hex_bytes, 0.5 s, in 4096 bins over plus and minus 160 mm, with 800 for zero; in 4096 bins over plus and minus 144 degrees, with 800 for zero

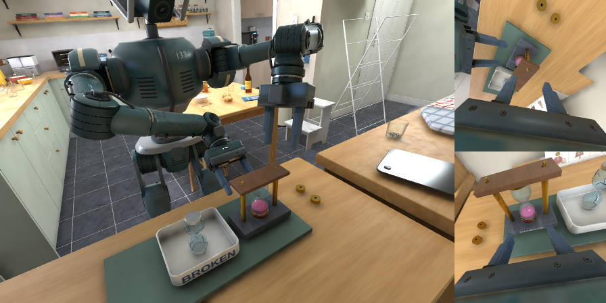R 12 372 473, 41 56 -72, -86 0 -50, 69. L 103 229 440, -13 92 -36, 77 -13 -63, 53. Base. Camera 437, -3 49 87, 100 7 0

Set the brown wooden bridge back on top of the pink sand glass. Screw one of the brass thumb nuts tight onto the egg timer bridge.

800800800800800800605D57886A007C687665B951800800800
